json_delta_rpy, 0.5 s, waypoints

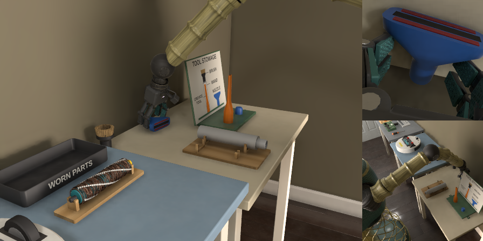R 984 -263 791, 31 -18 -93, 29 95 -9, 83. Camera 421 852 1230, 35 -87 -34, -93 -37 -1

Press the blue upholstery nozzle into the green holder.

{"arm": {"position": {"x": 14.1, "y": -0.6, "z": -0.5}, "rotation": {"roll": 1.3, "pitch": -0.3, "yaw": 2.4}}}
